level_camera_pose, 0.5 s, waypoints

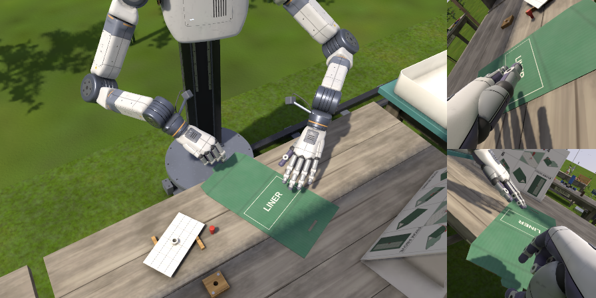R -31 880 769, 37 93 4, 76 -27 -59, 25, tips 15 19 124, 15 75 125, 6 43 75, -10 40 66, -22 39 60. L 225 906 749, -4 100 -8, 46 9 88, 31, tips 55 -104 74, 27 -145 95, 4 -153 102, -18 -145 98, -39 -121 88. Base. Camera 923, -1 74 67, 100 1 0
R492720442537593504576473441025t500500500i500500500m500500500r500500500l500500500 L556727437496600492546509588031t500500500i500500500m500500500r500500500l500500500 B500500500

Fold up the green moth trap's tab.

R492723442540592502575469442024l501500499 L555733439496600492547509588031i500500501l499498497
